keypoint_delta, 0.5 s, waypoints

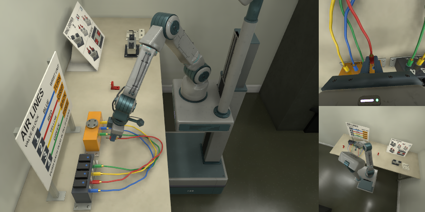R -177 905 687, -31 95 -1, 2 0 -100, 12. Base. Camera 976, 3 71 70, 100 -4 0

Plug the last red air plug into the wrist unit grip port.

R491511495499499487499499511 B500500500
